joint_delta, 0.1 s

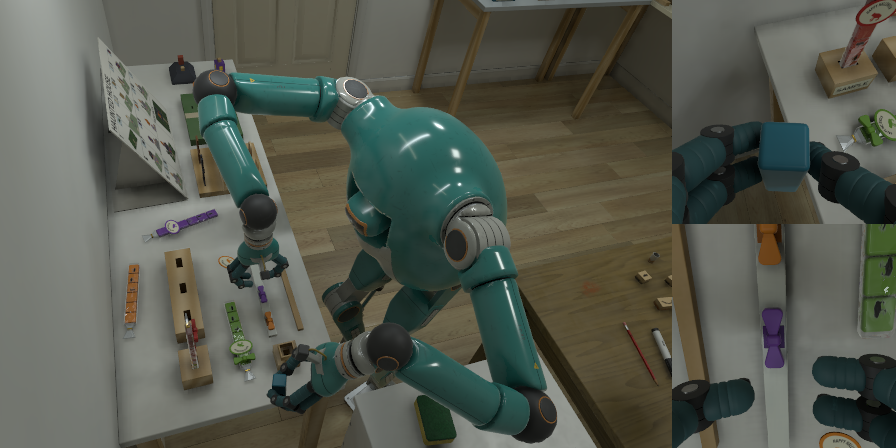R joints 122 44 -94 110 -82 72 -79, 415 -19 59, -1 -1 -100, 98 -19 0, 30, tips 0 -24 130, 12 23 131, -12 23 131. L joints 37 73 8 126 -103 74 -77, 511 279 172, 59 -37 -72, -53 -85 0, 17, tips 0 17 145, 12 -17 146, -12 -17 146. Torso joints 408. Base. Camera 714 620 1040, -42 -53 -74, -85 51 11

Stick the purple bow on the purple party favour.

R500480504494499499520501t500499500i500501500m500501500 L500500500500500500500485t500473486i500522491m500524488 B500500500
